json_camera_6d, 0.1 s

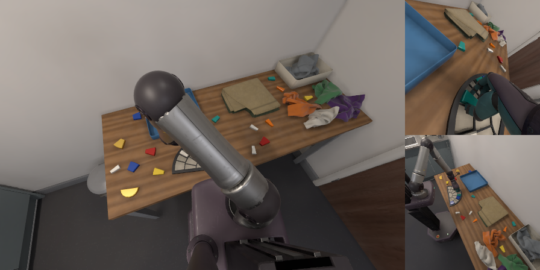R -40 52 866, 0 50 87, 91 -35 20, 13, tips 15 27 124, 15 65 125, 7 45 63, -10 42 56, -22 42 51. Base. Camera 803, 0 -49 -87
{"arm": {"position": [-0.040, 0.052, 0.866], "rotation": [-0.405, -0.792, 0.456, 0.914, -0.351, 0.203], "gripper": 0.013, "thumb": [0.015, 0.027, 0.124], "index": [0.015, 0.065, 0.125], "middle": [0.007, 0.045, 0.063], "ring": [-0.010, 0.042, 0.056], "little": [-0.022, 0.042, 0.051]}, "base": [0.000, 0.000, 0.000]}

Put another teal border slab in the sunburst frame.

{"arm": {"position": [-0.041, 0.052, 0.866], "rotation": [-0.405, -0.794, 0.454, 0.914, -0.353, 0.200], "gripper": 0.014, "thumb": [0.015, 0.025, 0.124], "index": [0.015, 0.067, 0.125], "middle": [0.007, 0.045, 0.064], "ring": [-0.011, 0.042, 0.056], "little": [-0.021, 0.042, 0.052]}, "base": [0.000, 0.000, 0.000]}
